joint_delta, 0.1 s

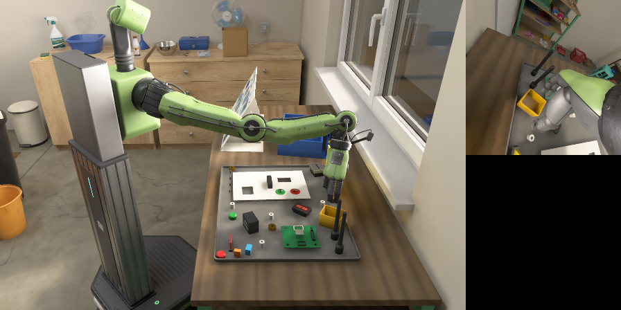R joints 59 60 31 -111 99, 344 -723 122, 15 9 -98, -91 -38 -17, 67, tips 15 6 124, 24 87 126, 6 88 125, -10 40 66. Torso joints 594. Base. Camera -564 -1236 825, 58 64 -49, 73 -68 -2

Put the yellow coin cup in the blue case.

R473495461542523501t500500500i500500500m500500500r500500501 B500500500
